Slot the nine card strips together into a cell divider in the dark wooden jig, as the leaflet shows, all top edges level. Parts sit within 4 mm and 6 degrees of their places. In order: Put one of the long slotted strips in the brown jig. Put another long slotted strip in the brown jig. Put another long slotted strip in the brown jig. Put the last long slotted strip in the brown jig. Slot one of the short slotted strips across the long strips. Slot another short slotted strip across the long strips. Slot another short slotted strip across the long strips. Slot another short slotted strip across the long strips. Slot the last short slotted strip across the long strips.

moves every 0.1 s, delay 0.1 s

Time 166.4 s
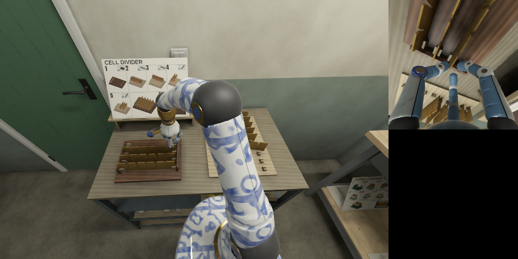C549 R472655365499600499496501600019t500482647i515509646m485509646e510550308 E497549

R551483503
R557493503499502499500
R558498503499503499500
R558500504500504499500m499500500
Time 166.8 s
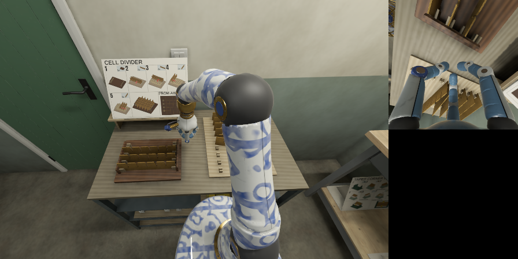C549 R493648366499600499499501600019t500482647i515509646m485509646e520544303 E497549

R559501504500504499500
R558500503500503499500
R558500503500504499500
R558500504500504499500
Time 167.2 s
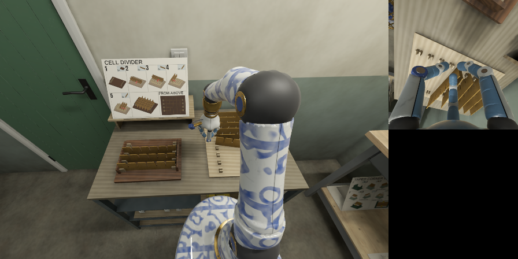C549 R518649368499600499505501600019t500482647i515509646m484509646e529541301 E497549

R558501503500504499500
R558501503500503499500
R558500503500503499500
R558500504500503499500
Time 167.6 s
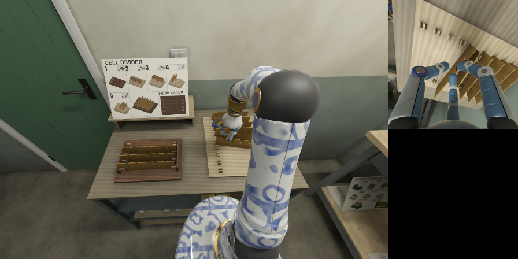C549 R543649369499600499510501599019t500482647i515509646m484509646e536541301 E497549

R557500504501503499500
R558500503501503499500
R558500502500502499500
R558503503
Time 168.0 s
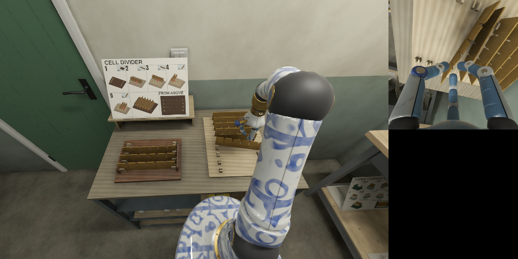C549 R567649371500600500514500599019t500482647i515509646m484509646e544544304 E497549

R555506503500501500500
R542510502
R527512502
R512509501
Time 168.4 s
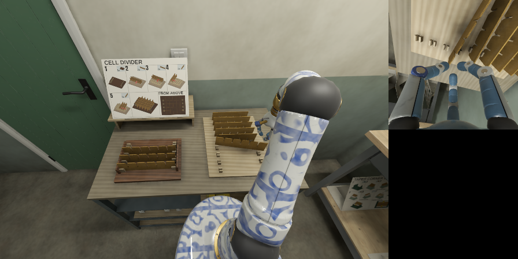C549 R588652372499600499515501599019t500482647i515509646m484509646e554549310 E497549

R504505500
hold
hold
hold
R499509500
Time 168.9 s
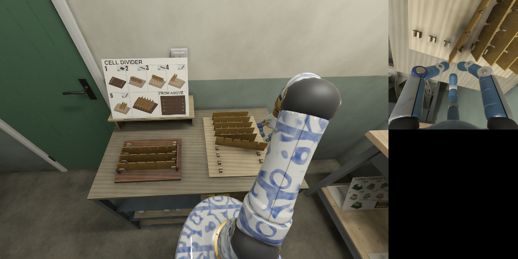C549 R590654372499600500515500599019t500482647i515509646m484509646e556550311 E497549

R498518501
R498522501
R499521500501500499500
R500519500
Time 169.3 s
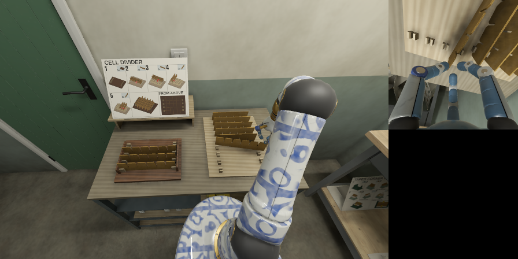C549 R589660372499600499515501599019t500482647i515509646m484509646e556552313 E497549

R500516500
R500509500
hold
R500500500
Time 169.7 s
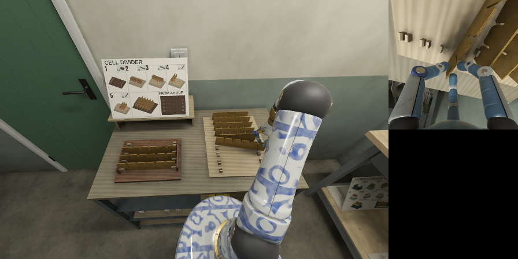C549 R589667372500600500515500599019t500482647i515509646m484509646e557555316 E497549

hold
Rt500503500i498499500m502499500
Rt500505500i496497500m504498500
Rt500505500
Rt500505500i496497500m504498500
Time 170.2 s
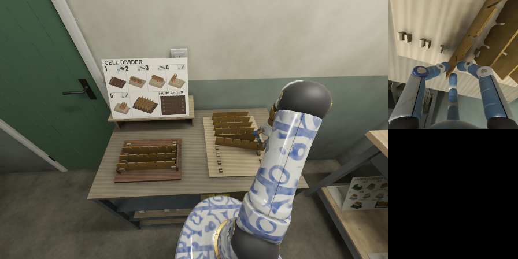C549 R589667372500600500515500599016t500484647i514508647m486508646e557555316 E497549

Rt500505500i496498500m504498500
Rt500505500i496498500m504498500
Rt500501500i499500500m504498500
Rm504497500
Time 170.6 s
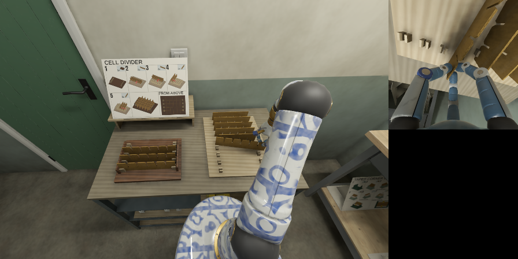C549 R589667372500600500515500599007t500490647i510506647m490507647e557555316 E497549

Rt500499499m505496499
Rm505496499
Rt500508496i492495495m508495495
Rt500520489i478487484m521487483
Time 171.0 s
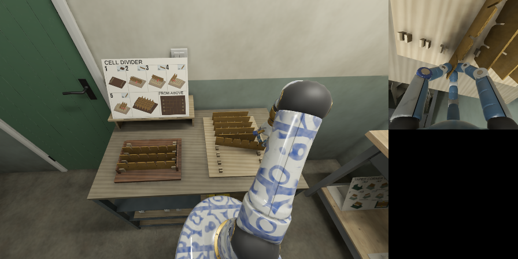C549 R589667372500600500515500599005t500488647i510506647m493505647e557555316 E497549

Rt500530480i467481470m531481469
Rt500531478i466480467m533480465
R500498500m532480466
R500489500t500529479
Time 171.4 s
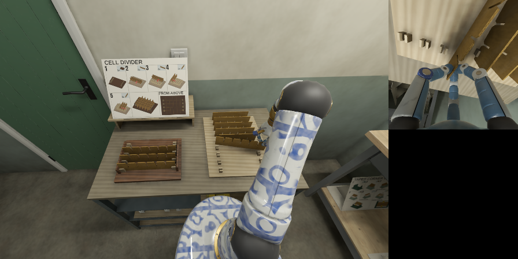C549 R589667372500600500515500599000t500492646i506504645m496504645e557555316 E497549

R500478500
R500465500
R500454500
R498448499
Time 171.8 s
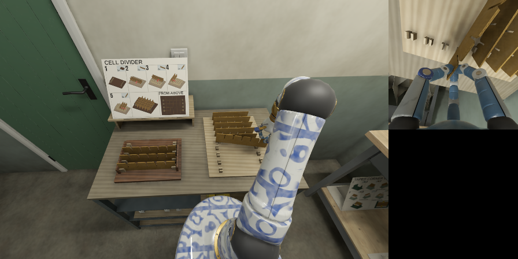C549 R589658373500600501515499599000t500492646i506505645m496504645e556551312 E497549

R495447500
R485449500
R473454501499499501500
R460465502499498501500
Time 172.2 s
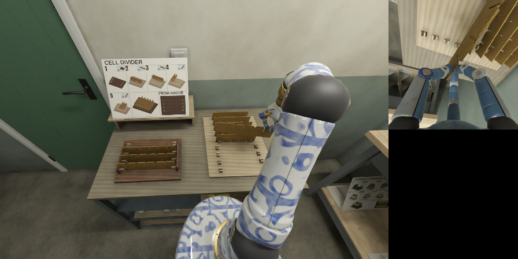C549 R586637373501600501515499599000t500492646i506505645m496504645e551545304 E497549

R452477502499497500500
R446488502499497500500
R444495502500497501500
R443499502500497501500i468480468
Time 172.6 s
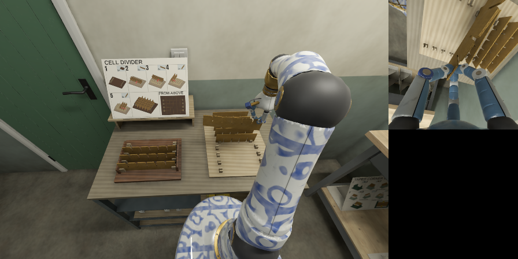C549 R567625373501600500511500599000t500492646i506505645m496504645e544540298 E497549

R443499502500497500500
R443499503500497500500
R444499503500497501500
R444500502499497501500
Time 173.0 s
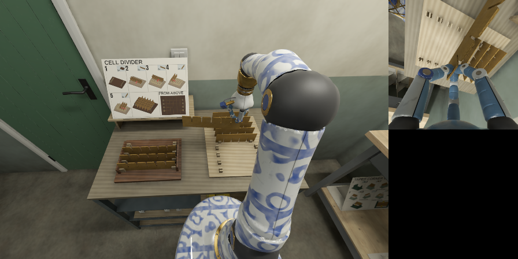C549 R543625374501600501507499600000t500492646i506505645m496504645e537539296 E497549

R444500502500496501500
R444500502500496501500
R444499502500497501500
R444499502500497501500
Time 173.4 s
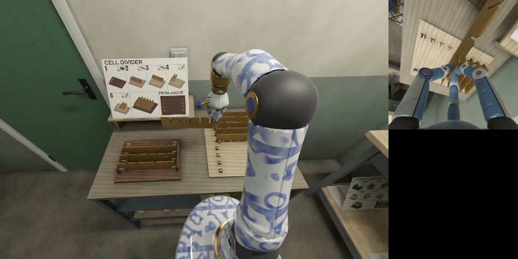C549 R519625375500600500502500600000t500492646i506505645m496504645e531539297 E497549

R443499502500497501500
R444500502500497500500
R443501503
R445506503501498501500
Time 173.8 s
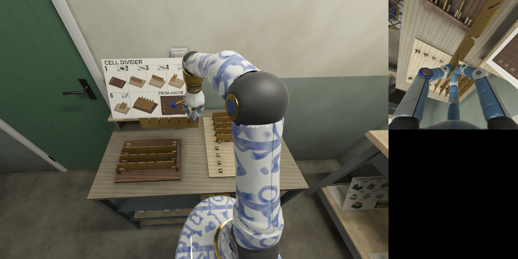C549 R495625375501600499498501600000t500492646i506504645m496504645e523543302 E497549

R448513502
R456526501500499501500
R466536501
R481536501
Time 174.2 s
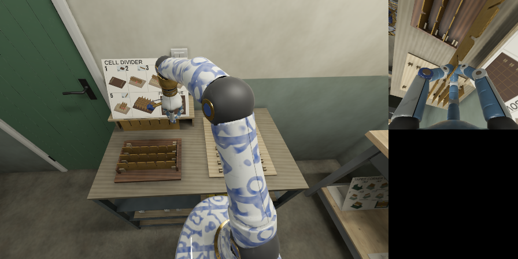C549 R473631376501600499496501600000t500492646i506504645m496504645e514549308 E497549

R493529501
R500516501
R501507500
hold
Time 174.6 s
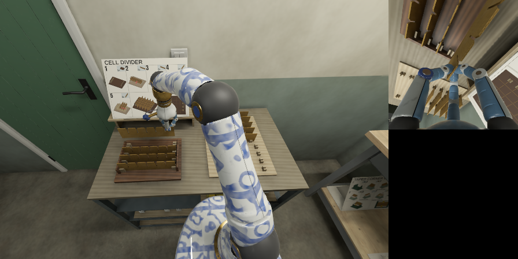C549 R468643376500600499496501600000t500492646i506504645m496504645e510553312 E497549

hold
hold
R501509499
R502519499501500501500
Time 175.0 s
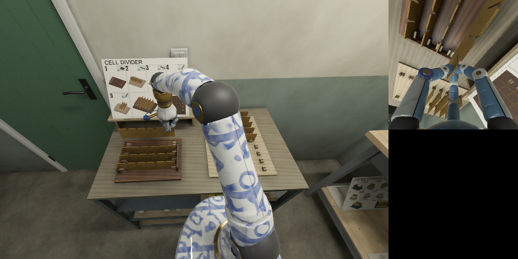C549 R468644376500600500496500600000t500492646i506504645m496504645e510553312 E497549

R502525499
R502524499500500501500
R501521500
R501518500
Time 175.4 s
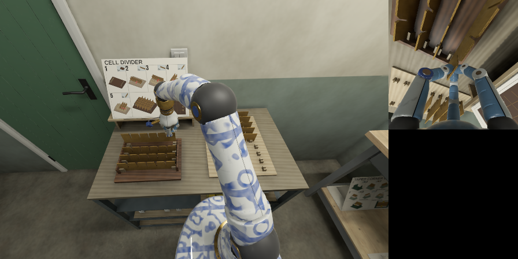C549 R469654376499600500496500600000t500492646i506504645m496504645e509555314 E497549

R500517500
R500518500
R500519500
R500517500
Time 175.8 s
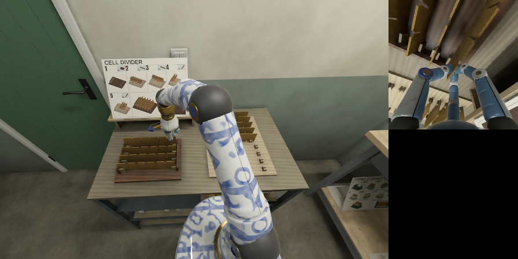C549 R469662376499600500496500600000t500492646i506504645m496504645e508557316 E497549

R499511500
hold
hold
Rt500523485i474484477m526483476
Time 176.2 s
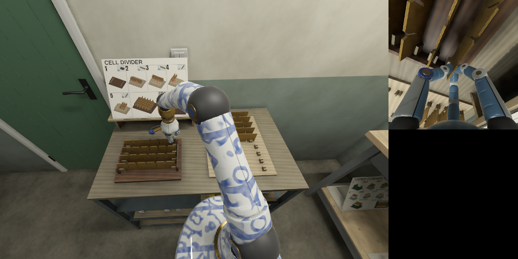C549 R468665376499600500496500600000t500492646i506504645m496504645e507559318 E497549

Rt500508496i490494494m510494494
Rt500499500i501500500m499500500
Rt500499500m499501500
Rt500499499i501500499m499501499
Rt500499499i501501499m498501499
Rt500495500i505502500m494503500
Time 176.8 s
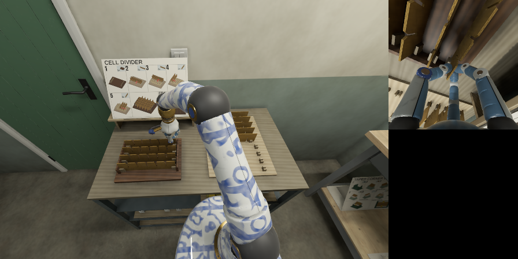C549 R468665376499600500496500600003t500489646i508506645m494506646e507559318 E497549

Rt500492500i506502501m492503501
hold
Rt500497500i504502501m495501501
R501498500t500500501
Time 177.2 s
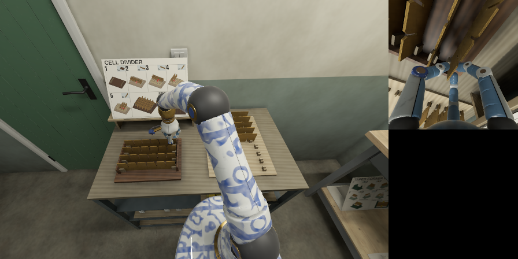C549 R468665376499600500496500600016t500482646i513508646m487509646e507559318 E497549

R501490500i502501501
R502480500
R508468500
R518463502
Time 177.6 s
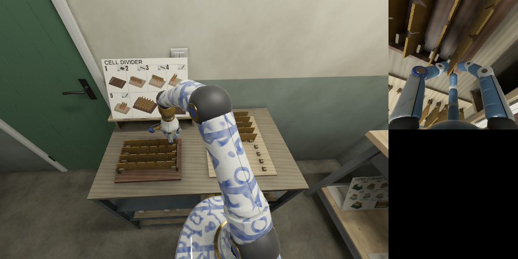C549 R469661376499600500496500600019t500482647i515509646m485509646e508558317 E497549

R534470504
R547482506
R553491507
R554496507
